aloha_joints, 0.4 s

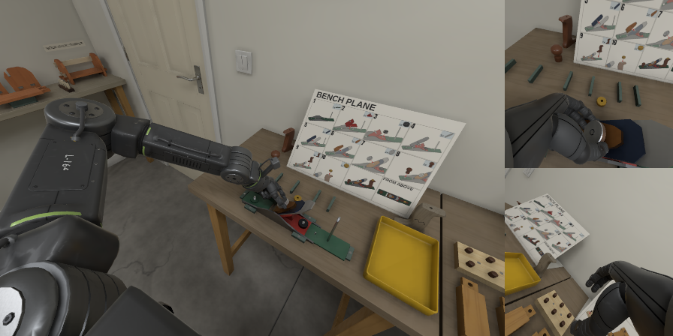R joints 133 116 -120 129 76 -47 7, 431 -399 1041, 41 9 -91, 89 19 42, 52, tips 11 7 104, 18 72 105, 3 72 105, -8 31 50, -17 32 45. L joints 103 57 -122 120 65 -37 115, 485 131 916, -9 -70 -71, -85 -32 42, 32, tips 18 -17 105, 21 -62 106, 3 -61 105, -8 -34 48, -18 -34 43. Torso joints 700. Base. Camera 126 38 1377, 66 35 -67, 47 -88 0
[1.799, 0.994, -2.135, 2.088, 1.137, -0.647, 2.016, 0.40, 0.018, -0.017, 0.105, 0.021, -0.062, 0.106, 0.003, -0.061, 0.105, -0.008, -0.034, 0.048, -0.018, -0.034, 0.043, 2.323, 2.019, -2.100, 2.252, 1.330, -0.813, 0.116, 0.65, 0.011, 0.007, 0.104, 0.018, 0.072, 0.105, 0.003, 0.072, 0.105, -0.008, 0.031, 0.050, -0.017, 0.032, 0.045, 0.700, 0.000, 0.000, 0.000]

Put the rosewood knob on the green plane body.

[1.799, 0.995, -2.135, 2.088, 1.136, -0.647, 2.016, 0.51, 0.014, -0.012, 0.105, 0.020, -0.066, 0.105, 0.005, -0.066, 0.105, -0.008, -0.033, 0.052, -0.018, -0.033, 0.048, 2.323, 2.019, -2.100, 2.252, 1.330, -0.813, 0.116, 0.64, 0.011, 0.007, 0.104, 0.018, 0.072, 0.105, 0.003, 0.072, 0.105, -0.008, 0.031, 0.050, -0.016, 0.031, 0.046, 0.700, 0.000, 0.000, 0.000]
